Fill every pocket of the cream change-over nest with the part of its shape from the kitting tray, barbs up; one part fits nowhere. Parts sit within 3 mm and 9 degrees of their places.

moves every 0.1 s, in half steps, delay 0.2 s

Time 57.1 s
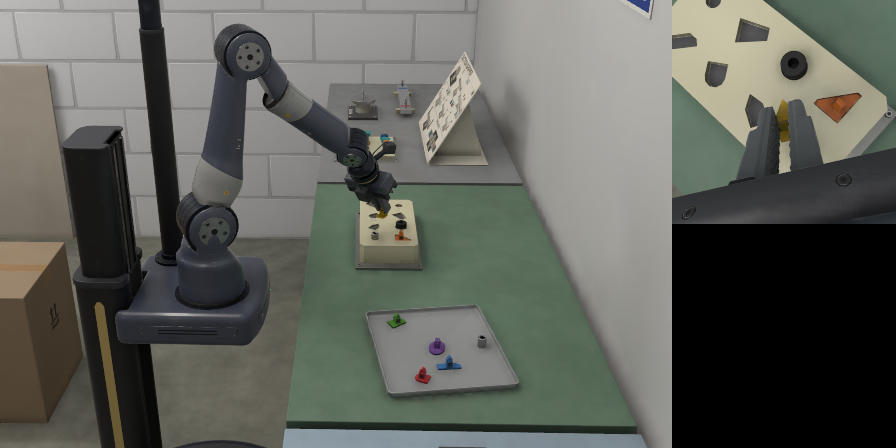C525 R531703702534583544581498442011e455595651

R488536522
R494526506500498502500
R498516500
R500508498
hold
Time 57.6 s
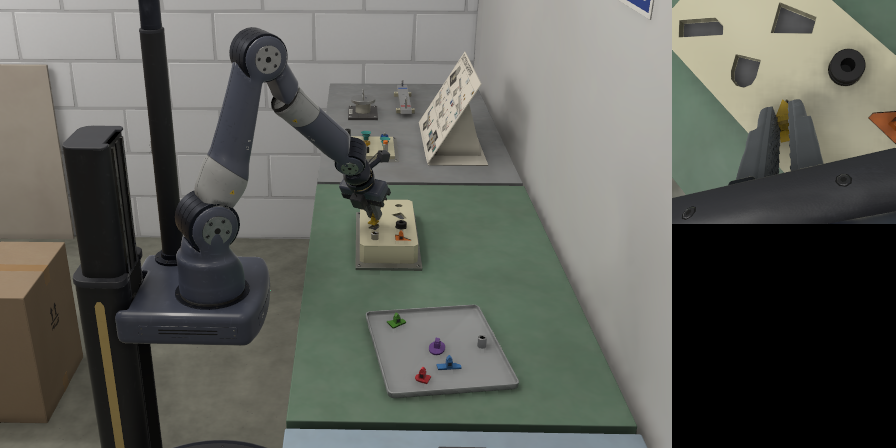C525 R527712711528584546585500447011e462598657

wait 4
R500498496
hold
hold
hold
R500502498
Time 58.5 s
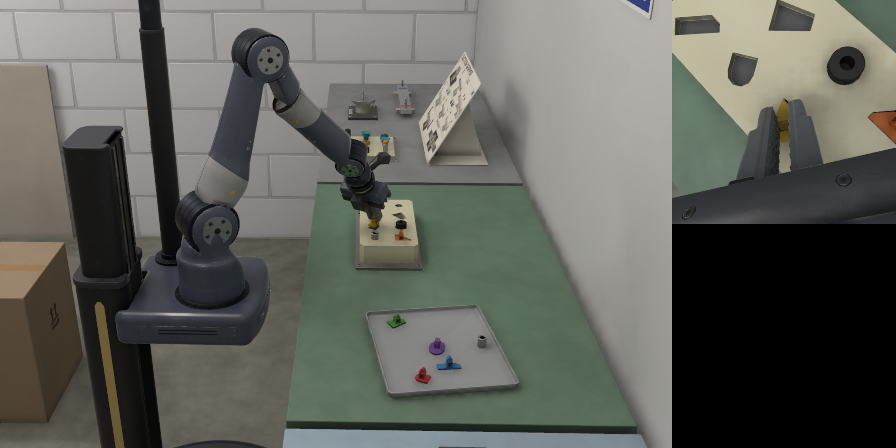C525 R527713710528584546585500447011e463599658

R500504498
R500504500500502500500
R500506500
R500508498
R498508498
R498506498
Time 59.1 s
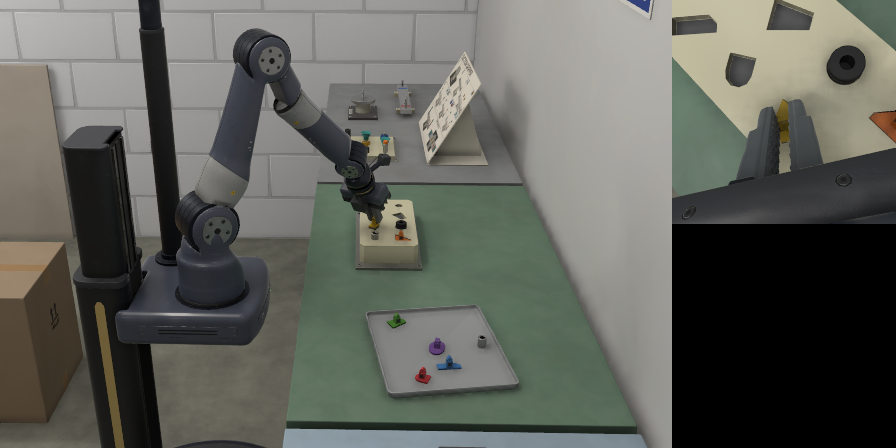C525 R527714711529584545584500446011e464599658

R498506498
R500506498
R500504498
hold
hold
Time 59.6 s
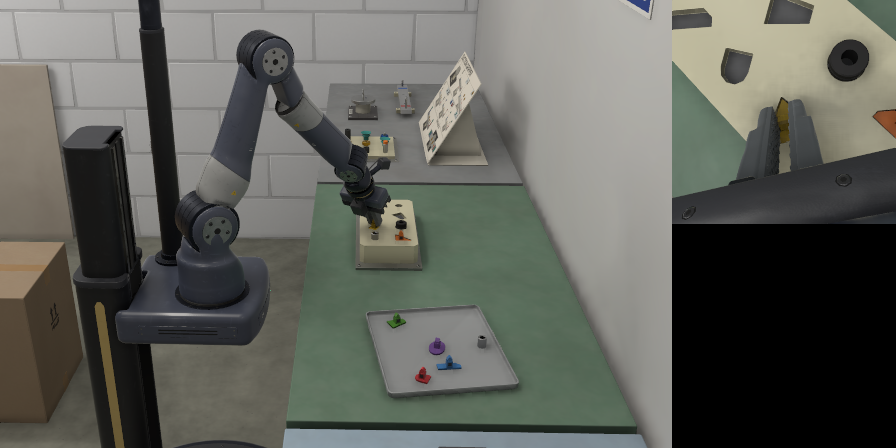C525 R527716710529584545585500447011e465600659

R500502498500500500513
hold
hold
hold
hold
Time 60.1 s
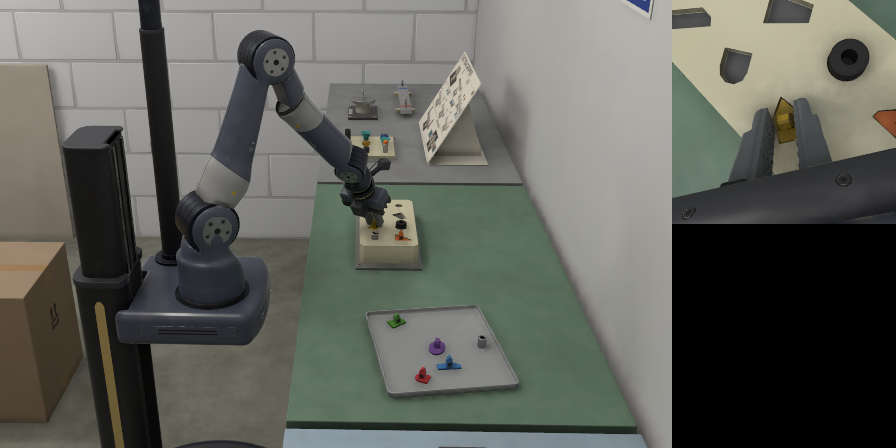C525 R527717710528584546584500447023e466600659

hold
R498490498
R500480496500500498500
R500466484
R500456470502502496500
R499452448502506494500
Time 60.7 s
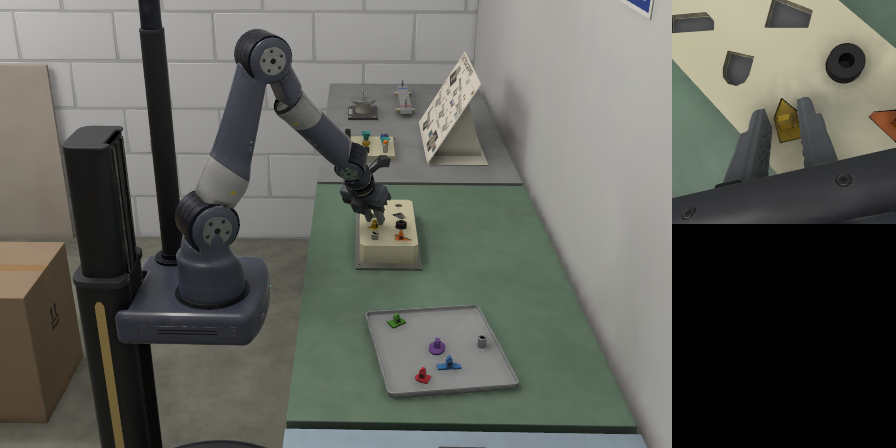C525 R528714710529584546585500447024e464599658

R501456428502508494500
R501466412500510494500
R498476402500514494500
R498484398500516496500
R498490396498518498500
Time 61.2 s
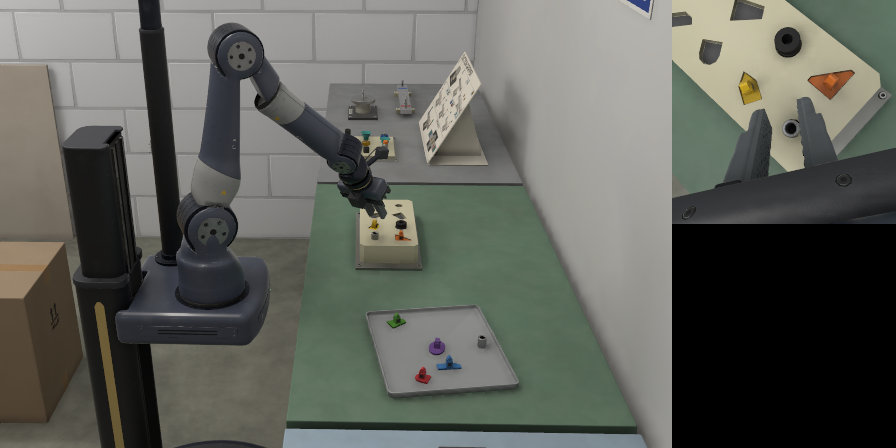C525 R527703692537582544580496441024e452594648

R500494396496520498500
R500498396496520498500
R500502396498520498500
R500504394498522498500
R500508396498522500500
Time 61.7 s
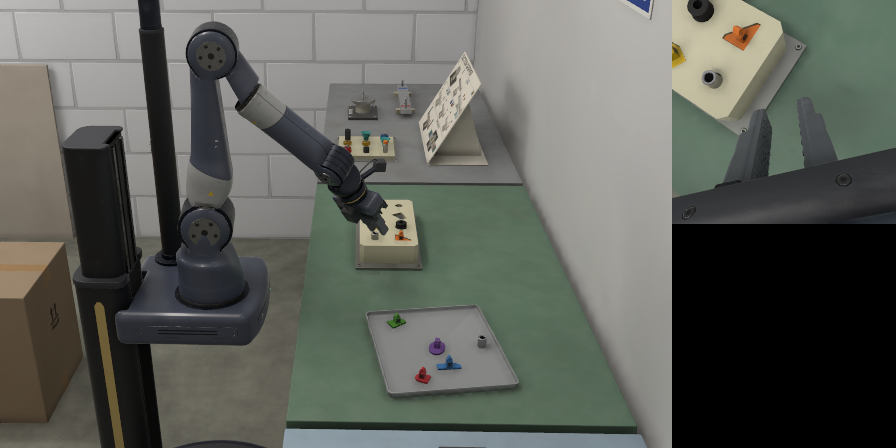C525 R527700663546581536569493428024e442592642

R502510396498522502503
R502516396498522502500
R502522396498522504500
R506530402500518506500
R509540410502516506500
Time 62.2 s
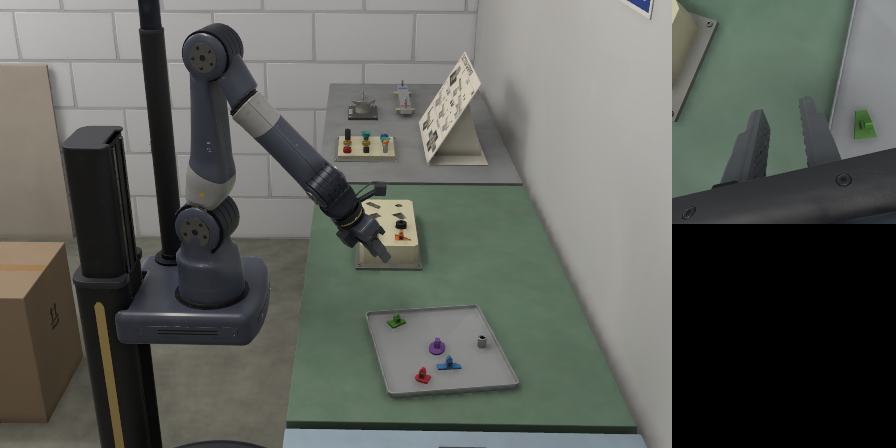C525 R527703635552582525553493415027e442592638

R507546426502512508500
R505548444502506508500
R505540466504502506500
R504530482502502506500
R502516492
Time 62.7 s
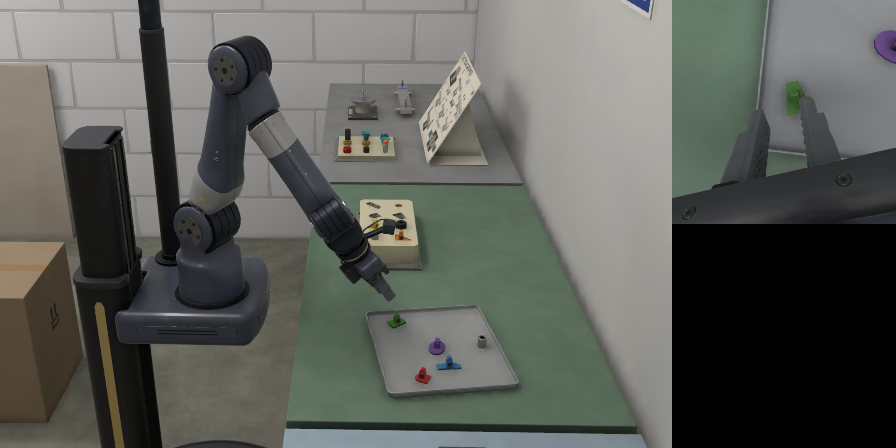C525 R528714614549584522544498410027e456596627

R500504498500500500500
hold
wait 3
R500500502
hold
hold
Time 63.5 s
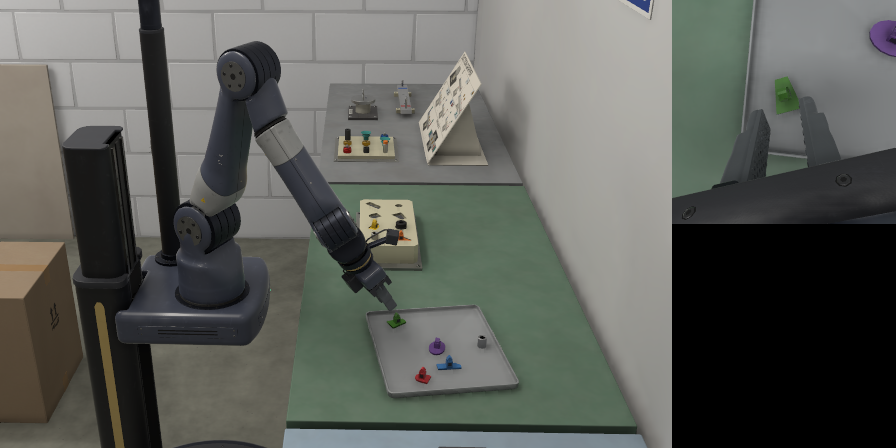C525 R529717613548585523544500410027e460598624

hold
R506506504
R514516508
R522526514
R526532516
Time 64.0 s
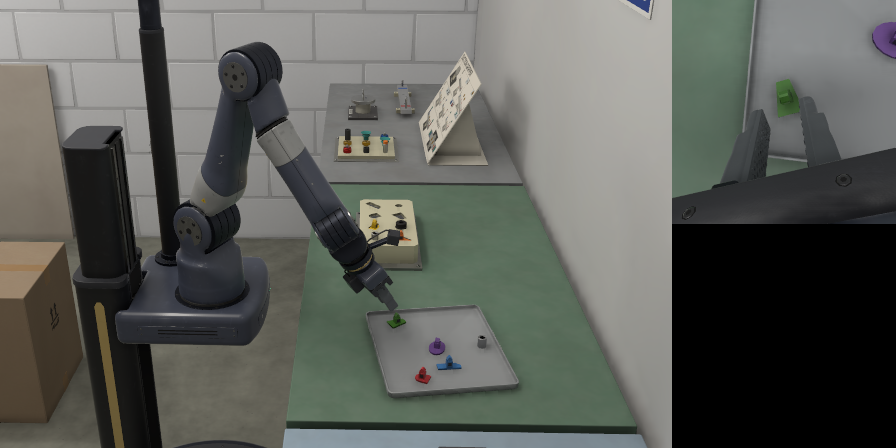C525 R530718614548585523544500410027e461598624

R522534512
R512530506
R504520502
R500510500
hold
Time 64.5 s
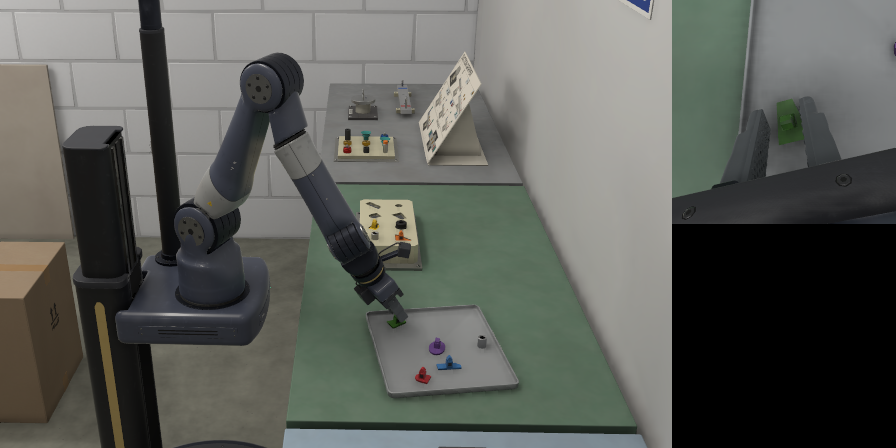C525 R535727616548585523544500410027e471603621

hold
hold
R500498500500500500473
hold
hold
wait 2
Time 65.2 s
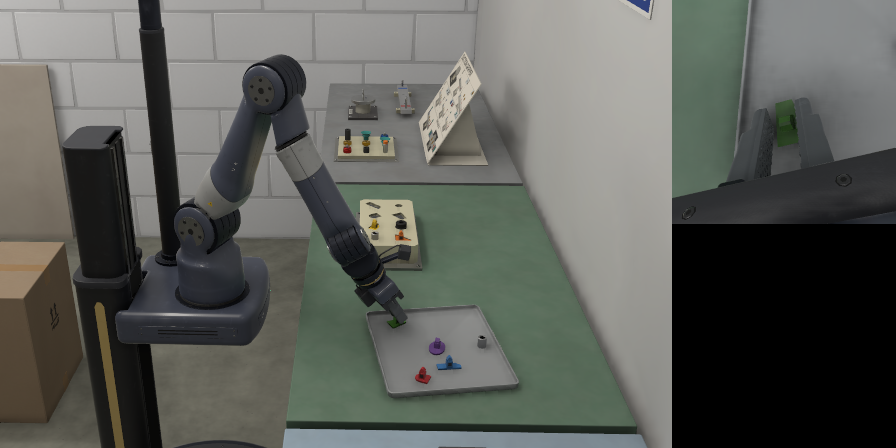C525 R535728616548585523544500410016e472603621

hold
R498500500
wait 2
R500490500
R500478500500502500500
R502464504498506496500
R504450510496512492500
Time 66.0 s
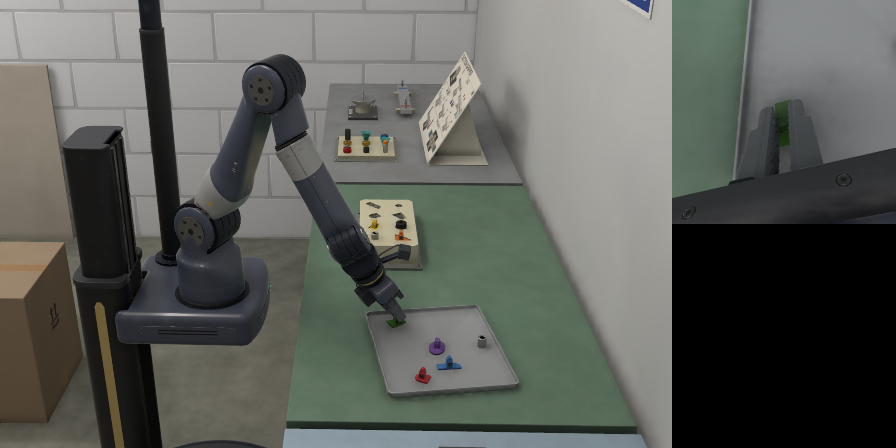C525 R535727616548585523543500410011e471603621

R506442524494518488500
R511438542492524484500
R513440562492526482500
R511446576496526482500
R509456586500524484500
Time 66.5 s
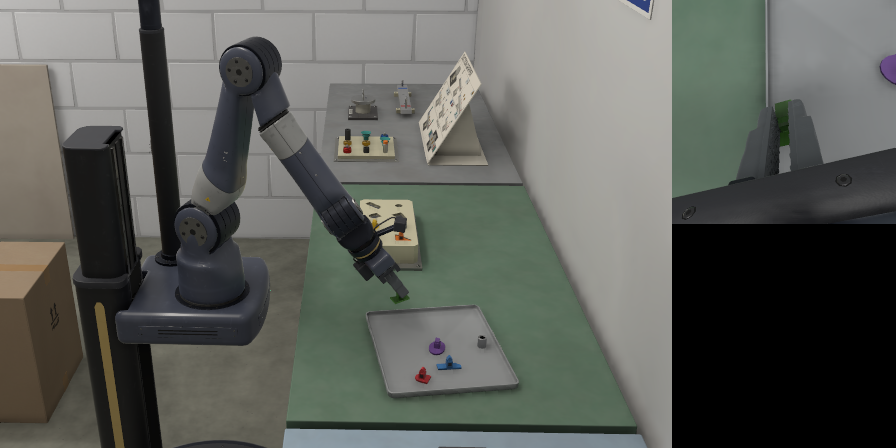C525 R537713622557581512530492405011e459596631

R512464594500524486500
R512470598502524488500
R510476600504522492500
R510482600506524494500
R512486600506528494500
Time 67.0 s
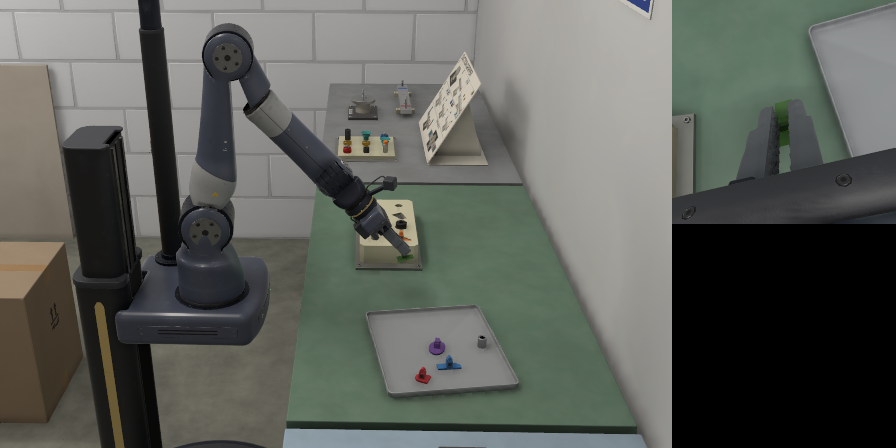C525 R541702647569572494504488401011e449593643

R510488600506530496500
R508492598508532498500
R506496594508534498500
R505498588508534500500
R503500584510536502500
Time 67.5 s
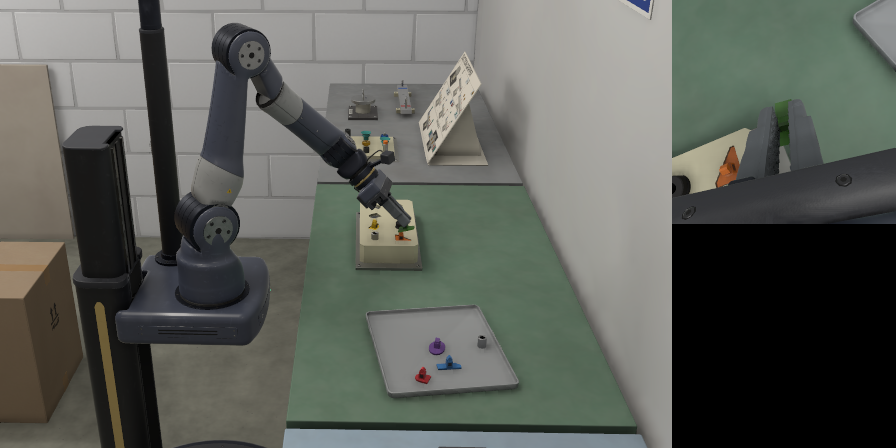C525 R544698675569570480477495403011e455596655

R503504576510536502500
R501506572510536504500
R501506570510536506500
R499508566510534506500
R499512566510534506500
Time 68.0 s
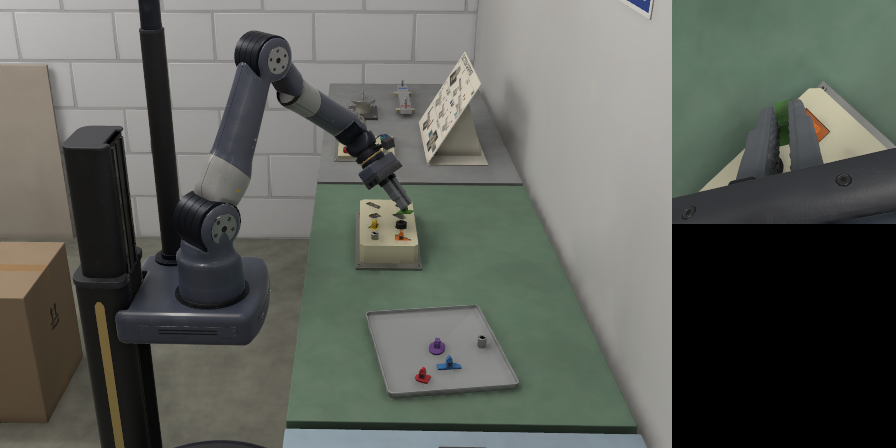C525 R545699698557574464445502417011e464604673

R499514564510534508500
R499520560510534510500
R499526552508530510500
R497532542506526510500
R496534528504520508500
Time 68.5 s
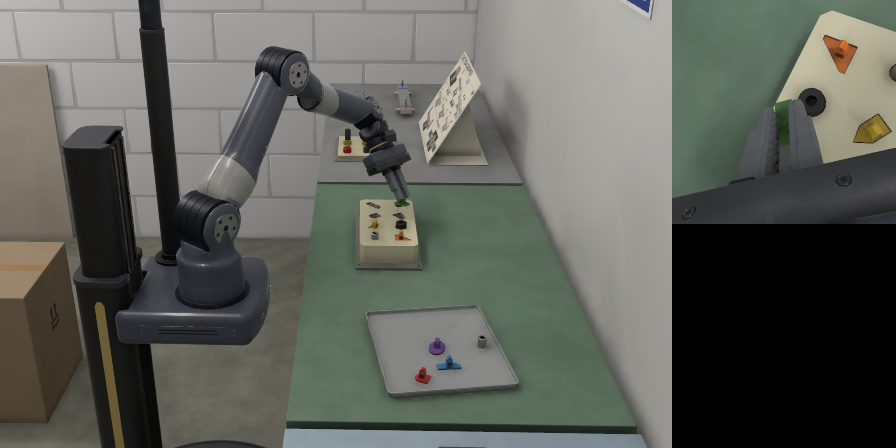C525 R545703717538581455420504440011e473616687

R498534514504512506500
R498526504
R498516498
R498506498
R500502498
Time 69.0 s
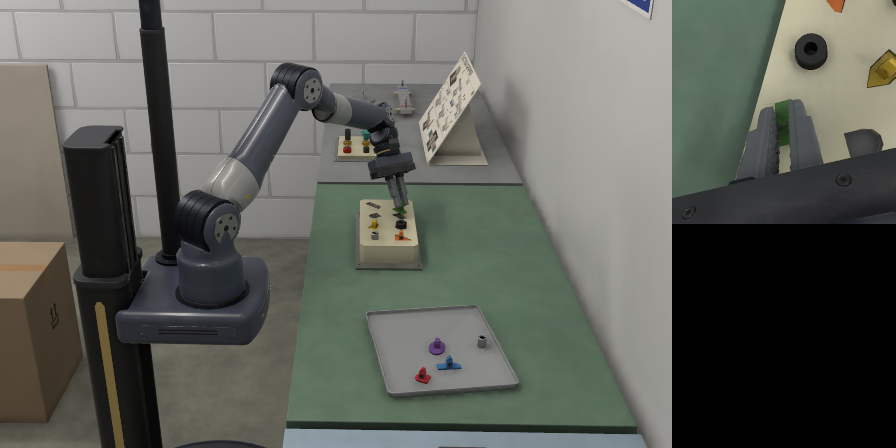C525 R544712724525585453412500453011e479625694

hold
hold
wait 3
R498498496
hold
R498498496
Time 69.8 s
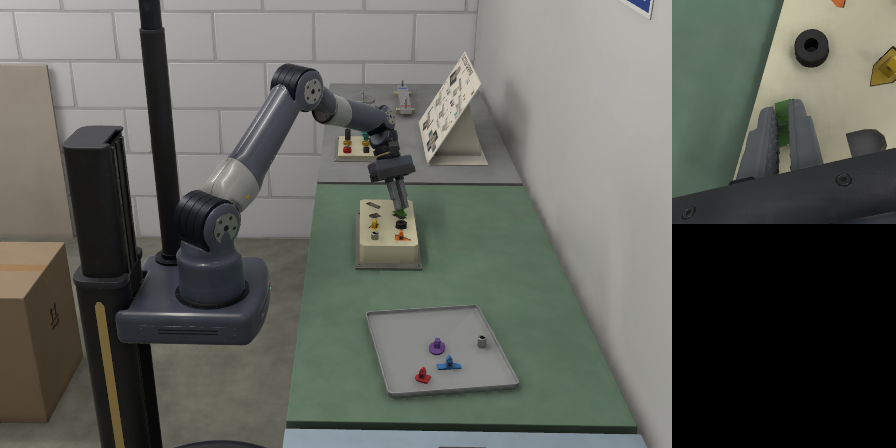C525 R545713724525585453412500453011e480626694

hold
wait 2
R498502500
R498504500
R498506500
R498506498500502500500
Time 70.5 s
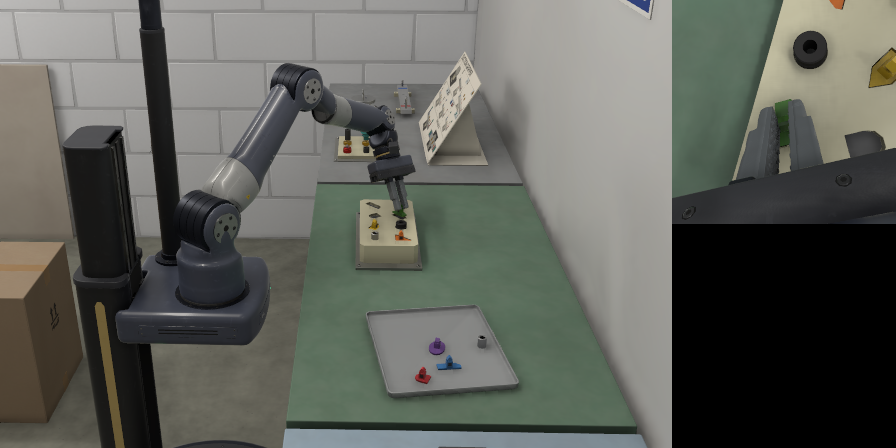C525 R544713724525585453412500453011e479626694

R498506498
R498506498500500500500
R498508498
R498506498
R498504498
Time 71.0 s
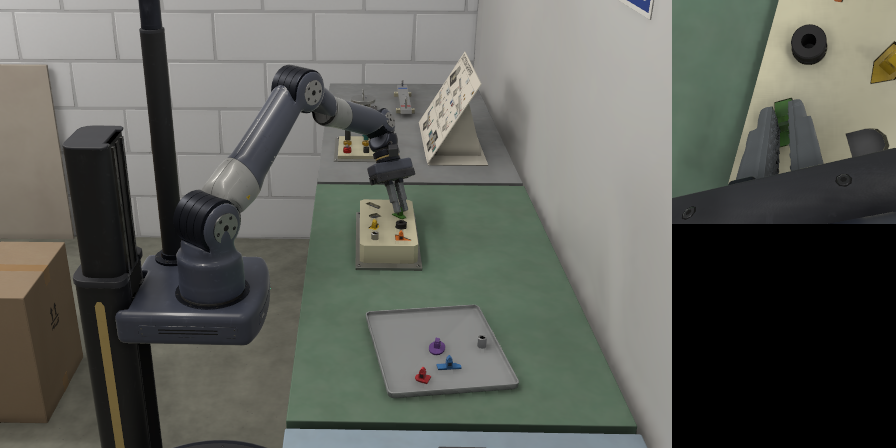C525 R544715724525585453411500454011e480627695

hold
hold
R498502498500500500513
hold
hold
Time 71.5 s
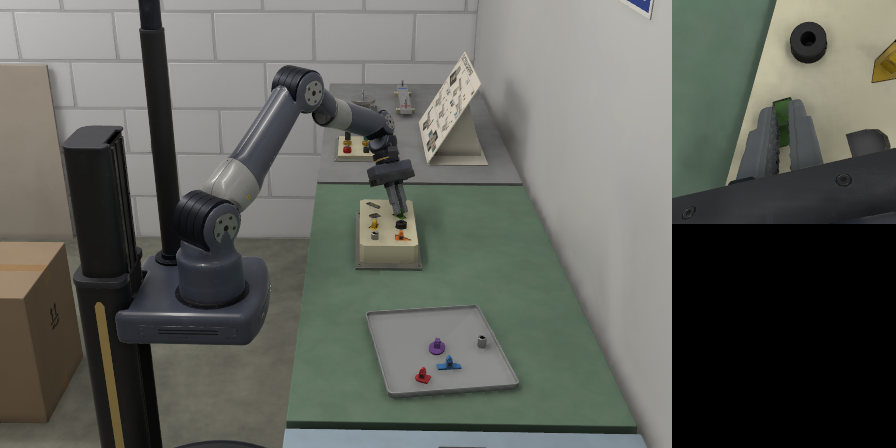C525 R544716724525585453412500453012e480627695

R500498498
hold
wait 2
R498488498
R500478494
R504464482502496500500
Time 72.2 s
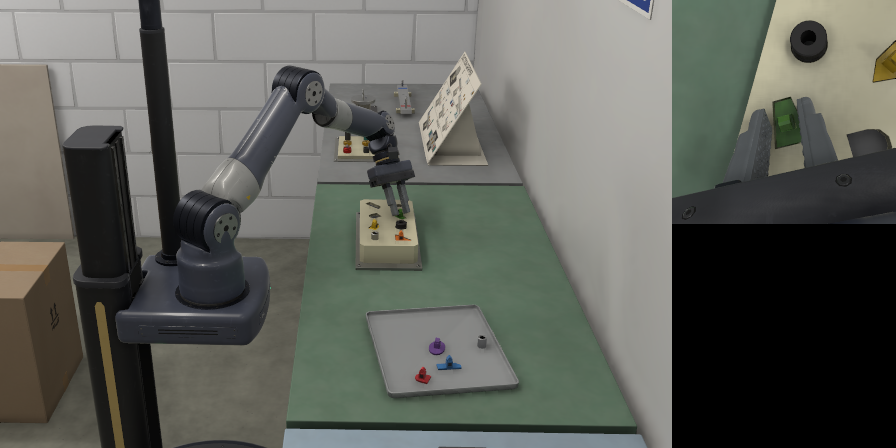C525 R544717724525585453412500453024e480627695

R507456464502494500503
R511452442502494498500
R515458422500492500500
R518468406500490500500
R520478400500492500500
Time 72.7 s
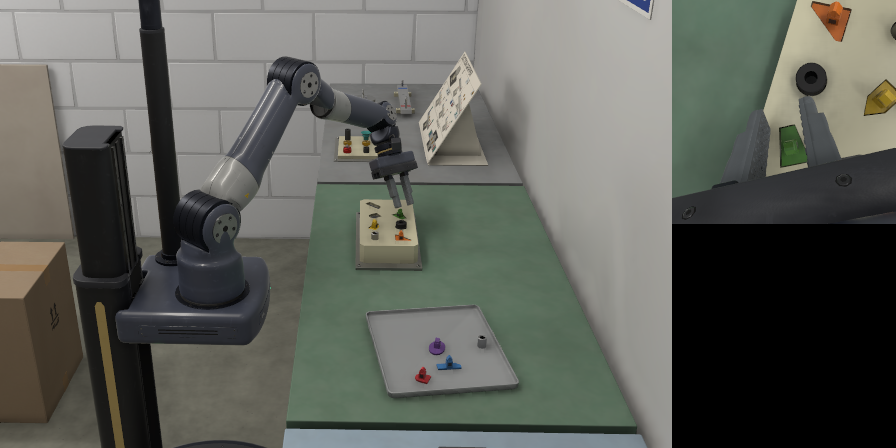C525 R546708716527585455413501450027e478619688

R520484396500494500500
R520488396500494500500
R520490396500494500500
R518492394500496500500
R520494396500496498500
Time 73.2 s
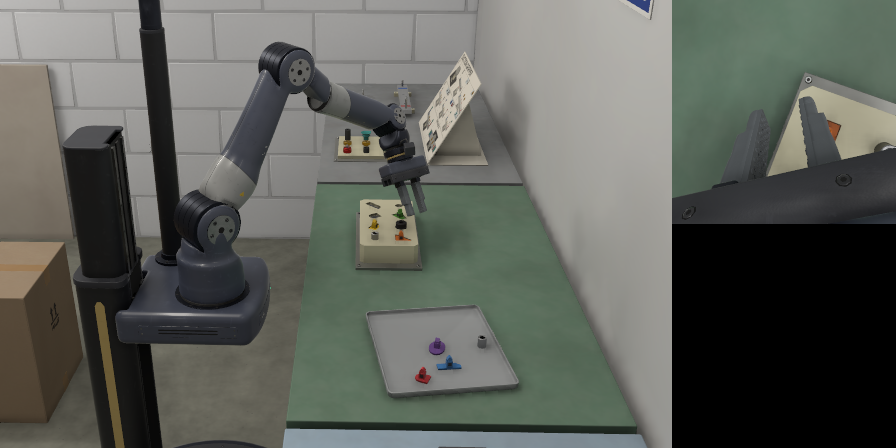C525 R551702689530585457417501444027e475608672

R520496396500496498503
R520498394500498498500
R520502396498498496500
R520504396
R520506396498498498500
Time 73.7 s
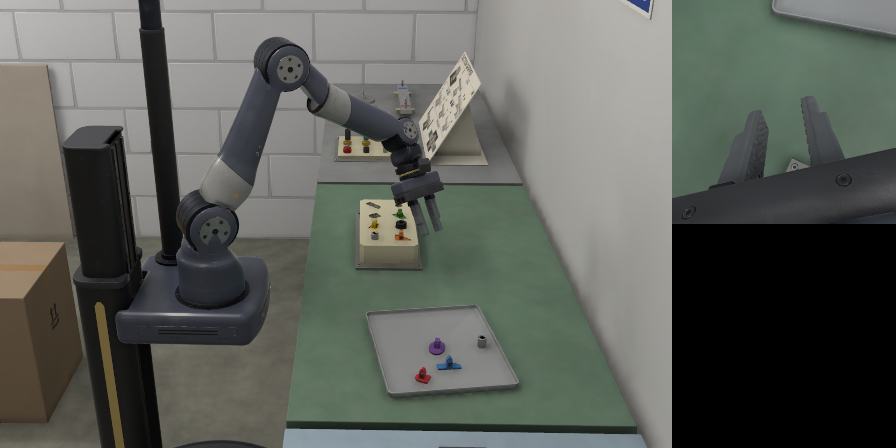C525 R557701660532585459419502441030e473603658

R522506398498498496500
R522510396
R522514396498498498500
R522518400496496498503
R522524400496496498500
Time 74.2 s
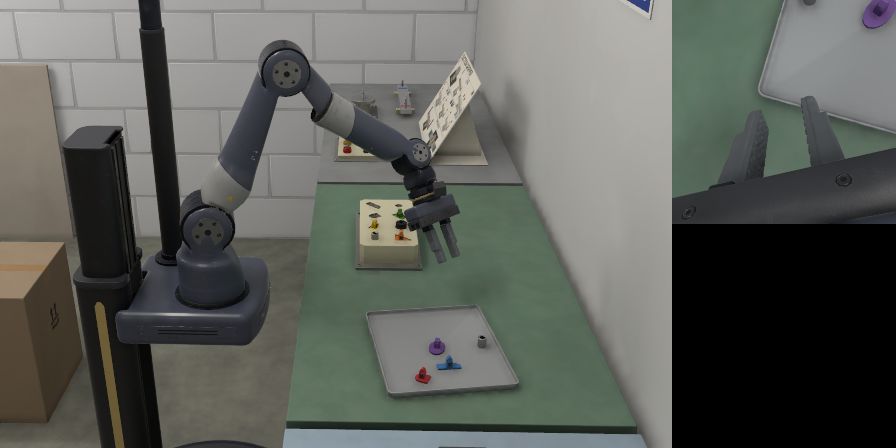C525 R563703631535583458420503439030e476603647

R522532406496496498500
R521538418496494500500
R517542434496494500500
R513534456498496500500
R508524474498496502500
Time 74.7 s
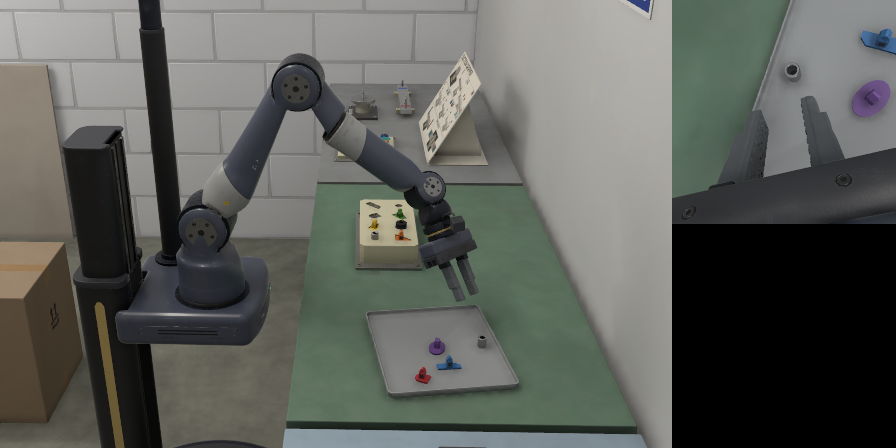C525 R569711604538582457423501436032e484608636

R502512488
hold
hold
hold
hold
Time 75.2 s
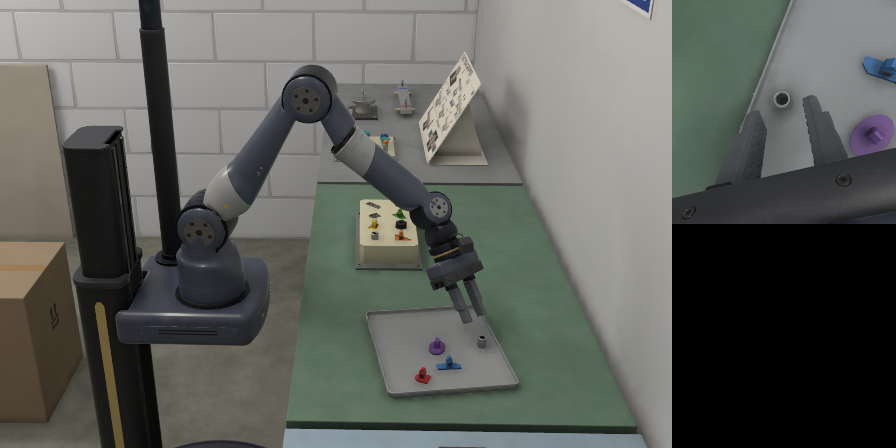C525 R571717597538582456425500434033e488611632

hold
R498498502
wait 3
R504506494
R512514488
R518526482
R520534480
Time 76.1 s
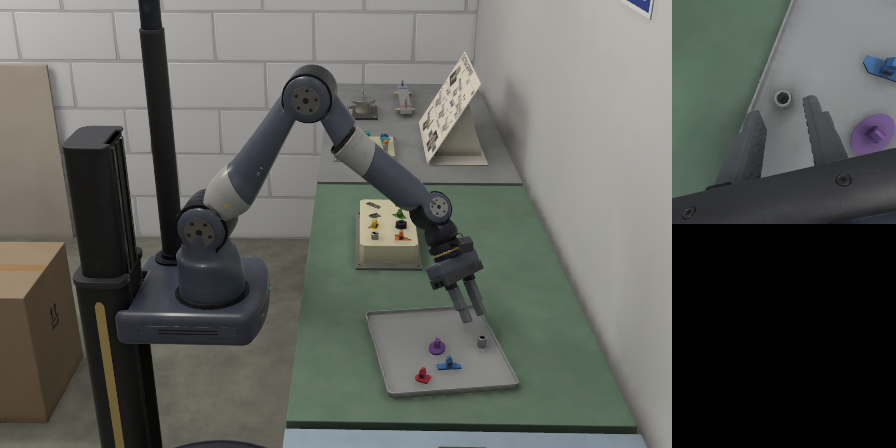C525 R572718597538582456425500434033e489612632

R518532484
R510528490
R502518496
R498510498
hold
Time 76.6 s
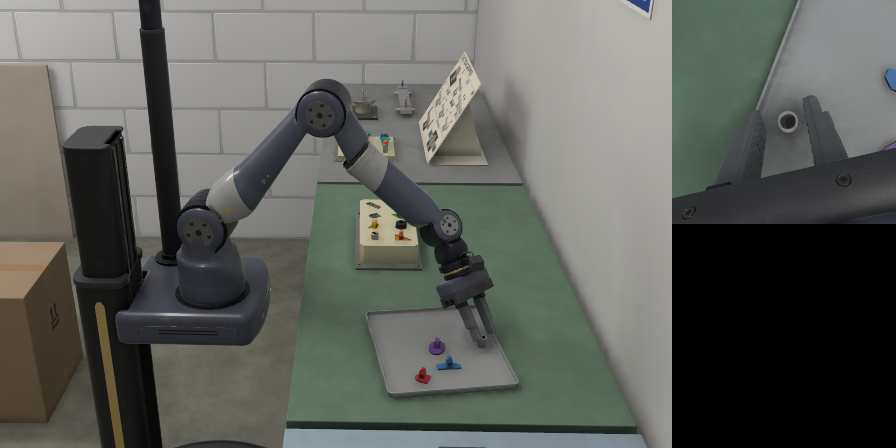C525 R576726593538582456425499434033e495618630

hold
hold
R498498500500500500467
hold
hold
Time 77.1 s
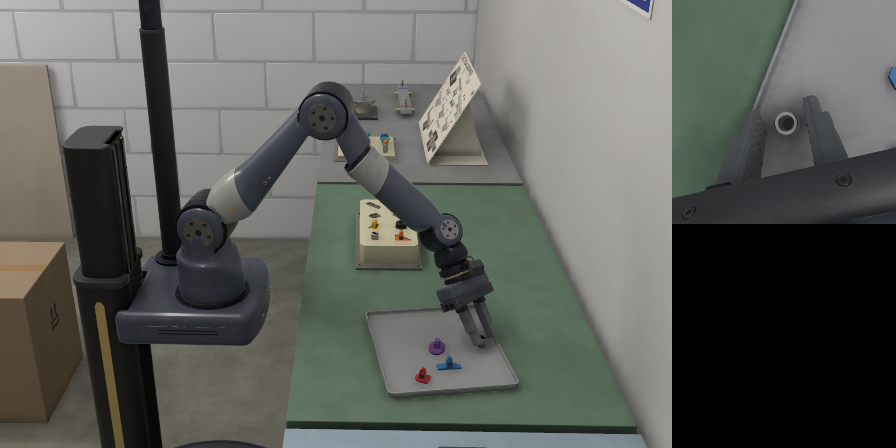C525 R576727593538582456425499434032e496619629

hold
hold
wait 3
R498488500
R498476502
R496460510500498498500
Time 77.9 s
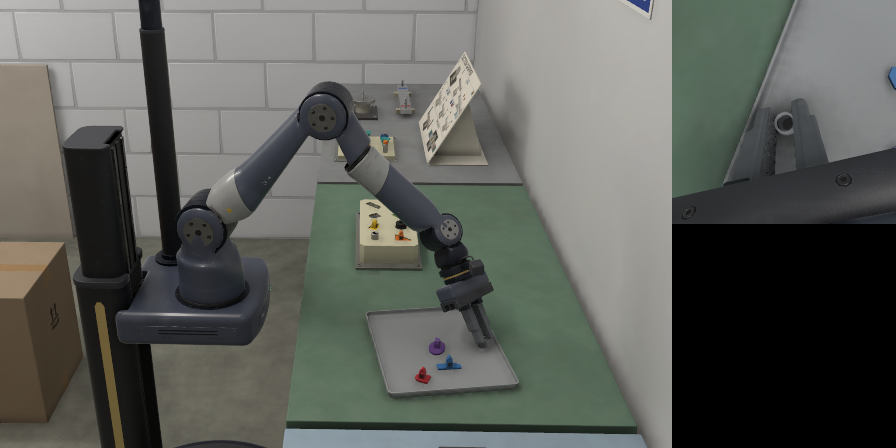C525 R576727593538582456425499434016e496619629

R494446522500498496500
R491436542500494496500
R487436562500492496500
R481444580500490498500
R477456590500486500500
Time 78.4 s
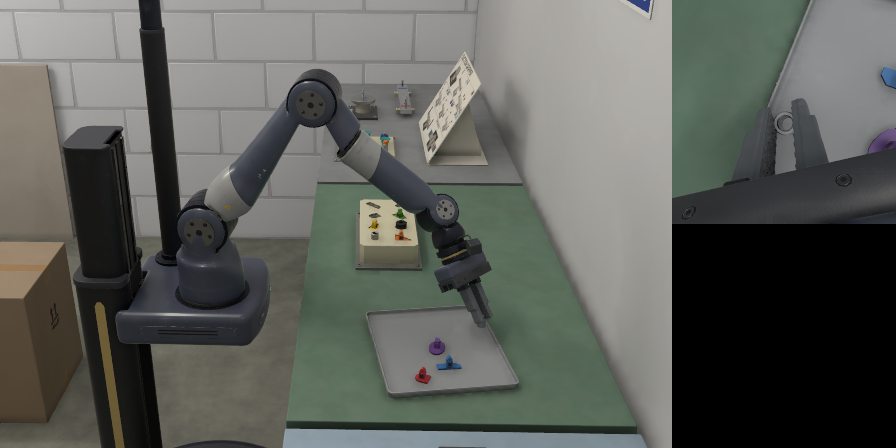C525 R576716598541581457427501432016e489612633

R478466598500484500500
R478474600500484502500
R476480602500482502500
R476482602502482502500
R476484602502482502500
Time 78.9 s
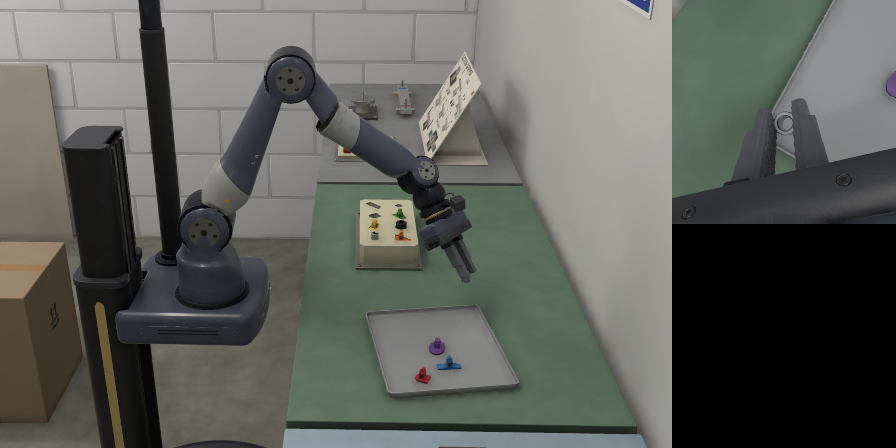C525 R571704624546580462436501423016e478604643

R476488602500482502500
R476490602500482502500
R478490602500482502500
R476492604500480500500
R476494604502480500500
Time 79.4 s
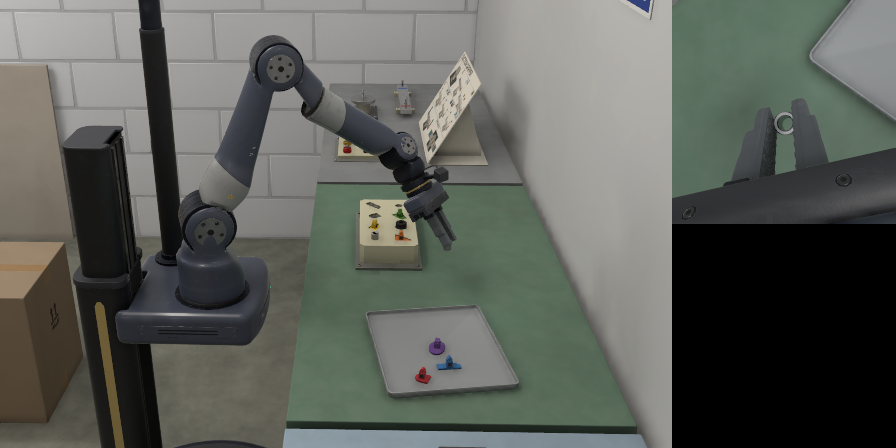C525 R564701653551581471450500413016e471601652

R476496604502480500500
R478496604500482502500
R476498604500482502500
R476500602502482500500
R476502602502482500500
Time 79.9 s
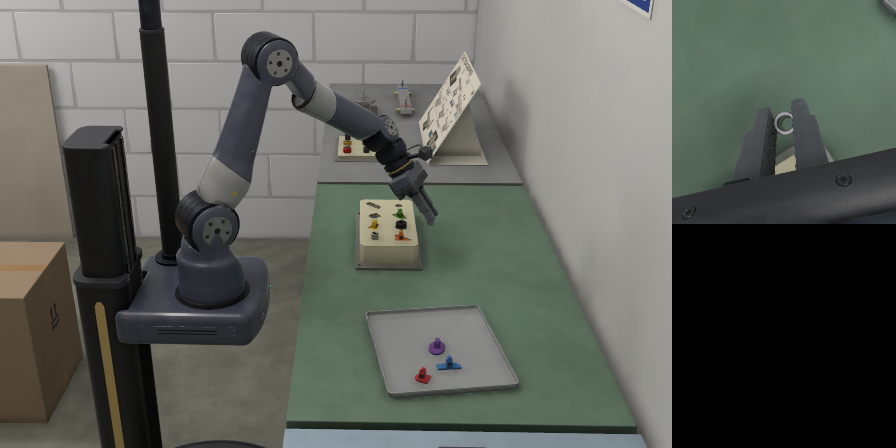C525 R558699683555581480467499406016e467601661

R476502602502484500500
R476504604502484500500
R476508604502484500500
R476512600502486498500
R476516598502488498500
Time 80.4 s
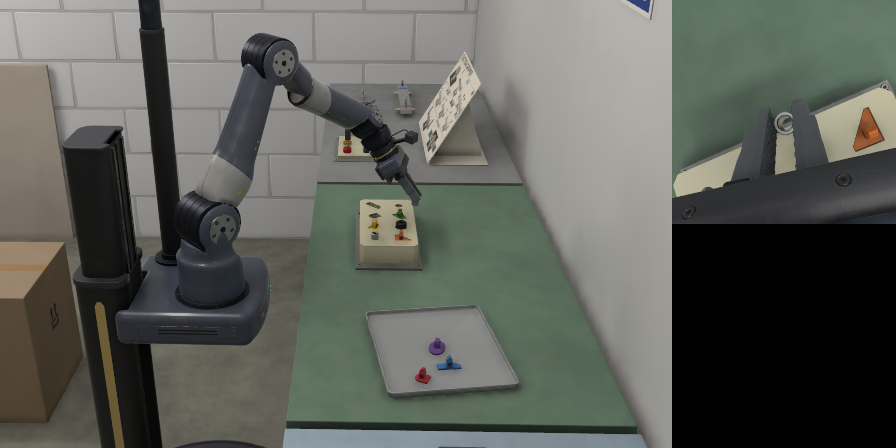C525 R552700712557581490482500402016e467604672

R477524588500490500500
R481532570500492502500
R487536548500494502500
R492534526500496500500
R496526510
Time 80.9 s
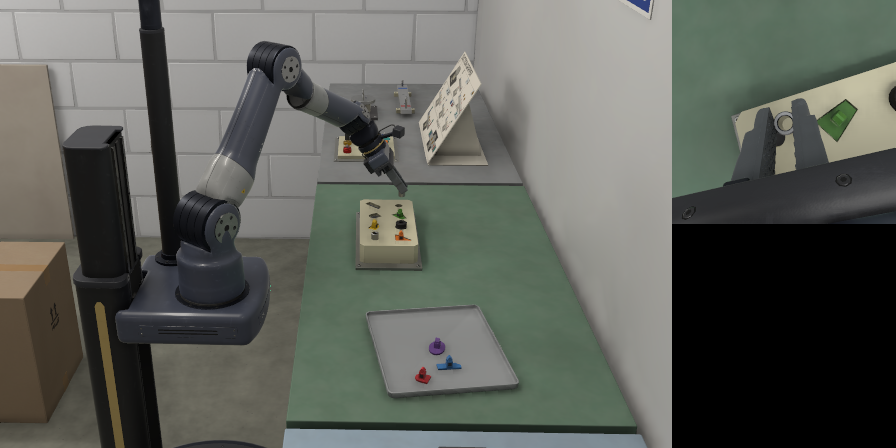C525 R547706738558581496493500400016e468612685

R498516500
R498508496
hold
hold
hold
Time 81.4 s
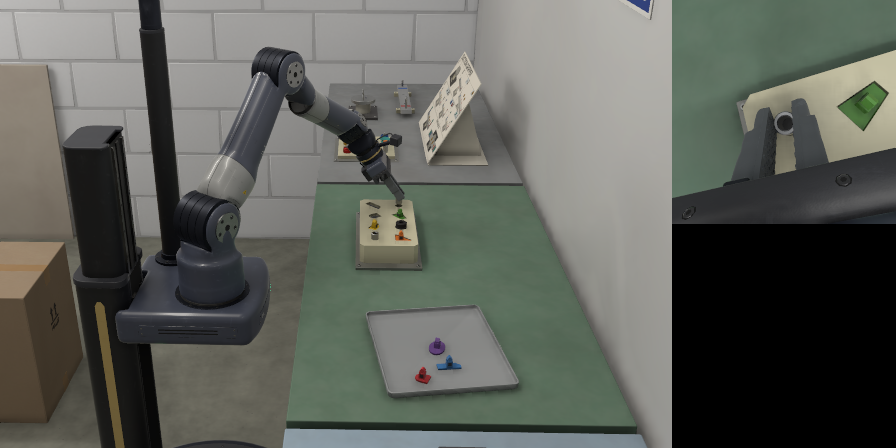C525 R546713742558582497494500400016e470615689

hold
hold
R500498498
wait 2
R500500498
R500502498
R500504500
R498506500
R498506498
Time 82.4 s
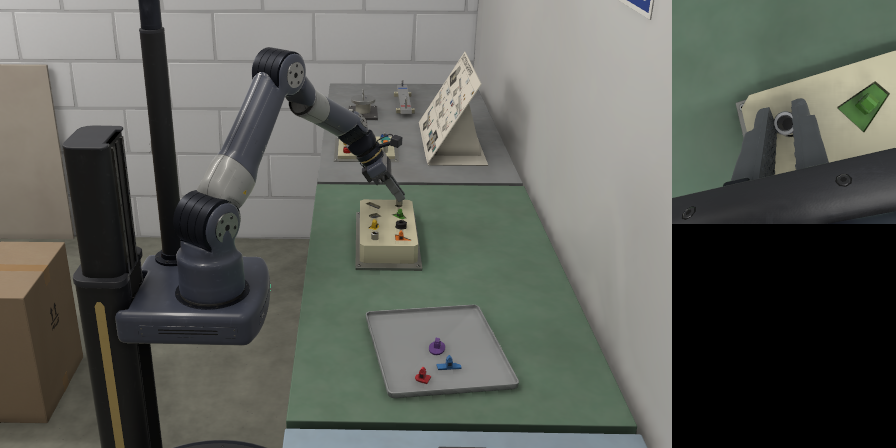C525 R546713742558582497494500400016e470615690

R498506498
R500506498
R500506498
R498506498
R498504498
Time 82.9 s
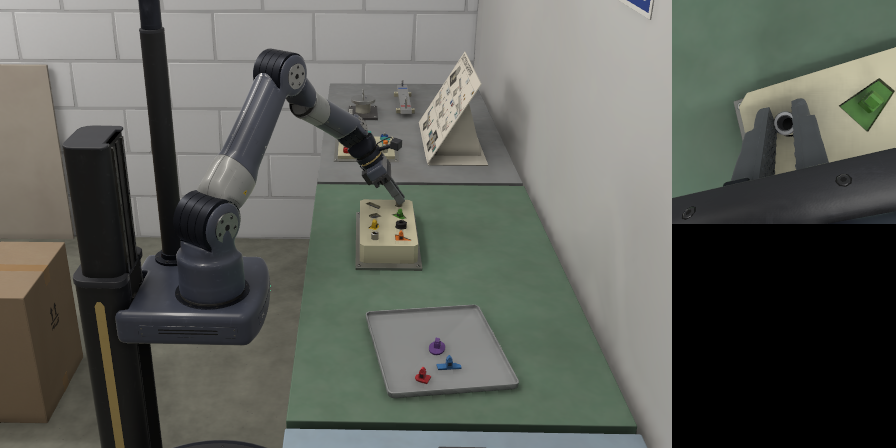C525 R546715742558582497494500400016e471616690

hold
hold
R500500498500500500514
hold
R500500498
hold
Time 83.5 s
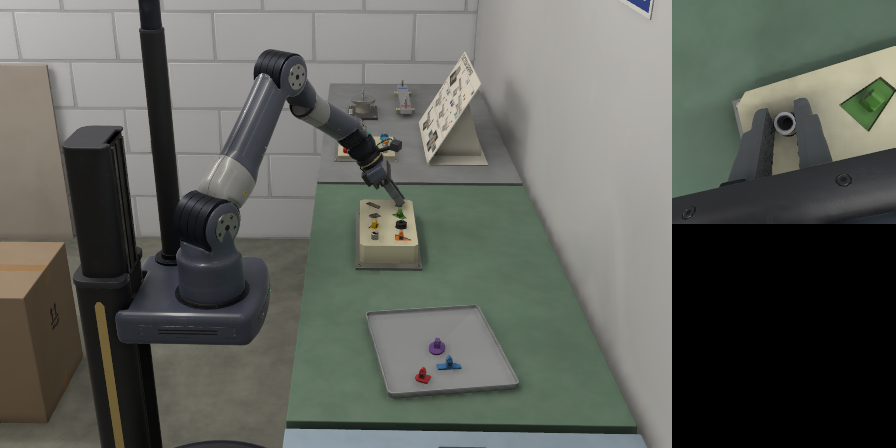C525 R546716742558581496494500400024e471617691

hold
hold
R498488496
R498476492
R500464478500498496500
R501454460500496492500
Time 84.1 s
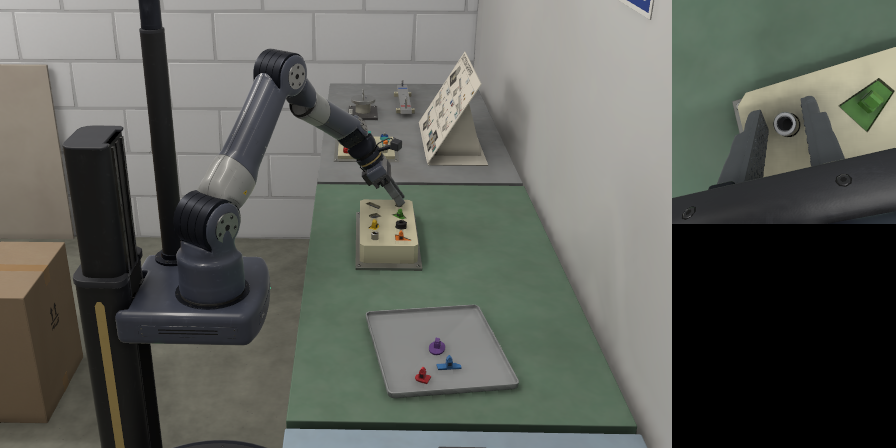C525 R546715741558581497494500400030e471616690

R499454432498496490500
R497460410498496488500
R494468398498496486500
R494476392496496488500
R494484390496498490500
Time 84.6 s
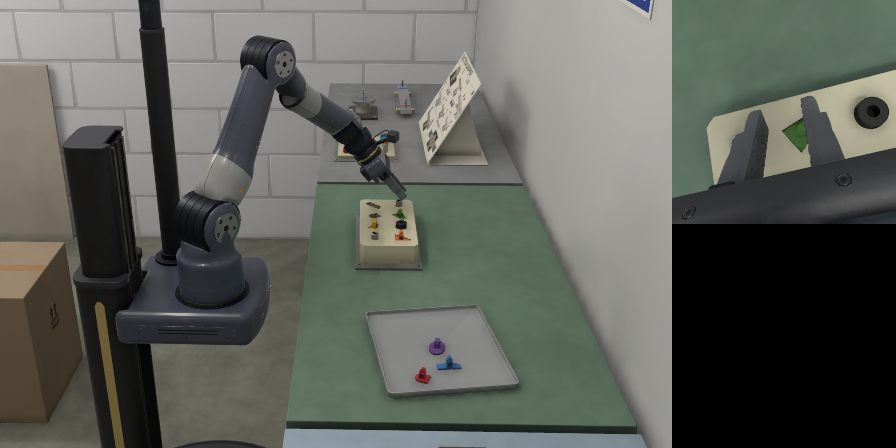C525 R546704725565576498498499400030e465607679

R494488388498500492500
R494488388500500494500
R494490388500502494500
R494494388500504496500
R492494388500504496500
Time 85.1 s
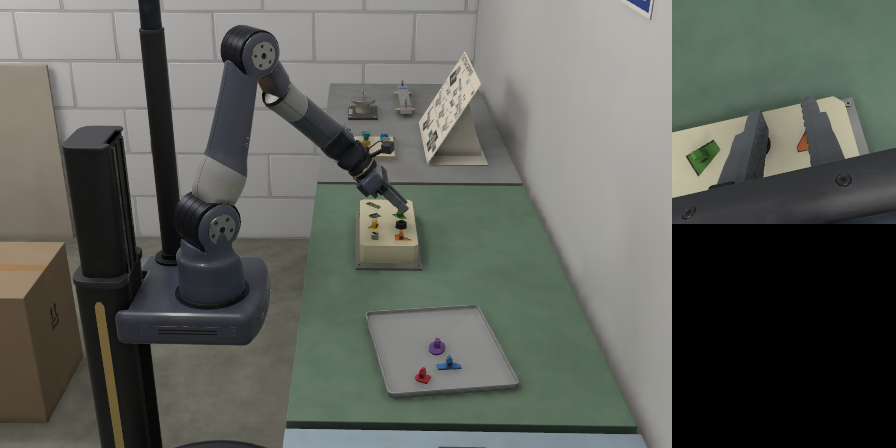C525 R544700694571570498499497400030e457598662

R492496388500506496500
R492498388502510498497
R494498390502512500500
R494500388502512500500
R494502386502514500500
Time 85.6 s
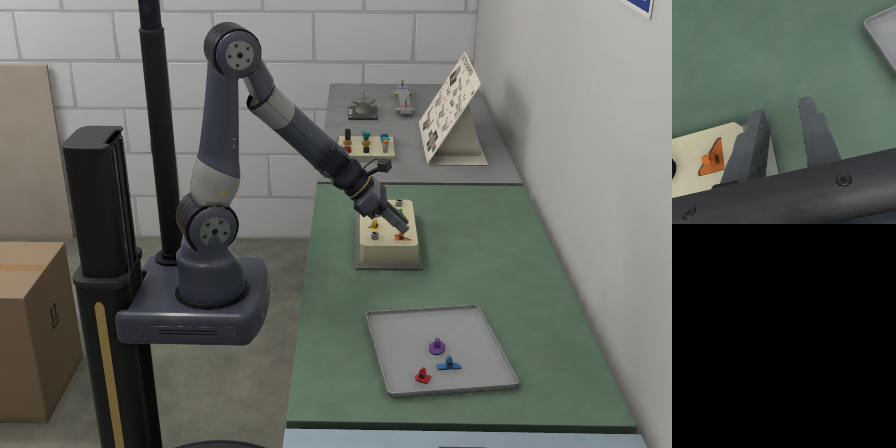C525 R542699664573568494493498400027e450594649

R494502388502516502500
R492504388502518502500
R494506388502518502500
R494508388502516504500
R494510390502516504500
